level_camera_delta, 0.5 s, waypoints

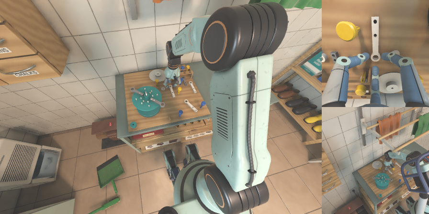R 67 555 497, 0 100 1, -95 -1 30, 34, tips 0 -25 147, 21 13 147, -22 12 147. Base. Camera 596, 0 87 50, 100 0 0

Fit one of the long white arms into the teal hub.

R500516499499499500501t500500500i501500500m500500500 B500500500
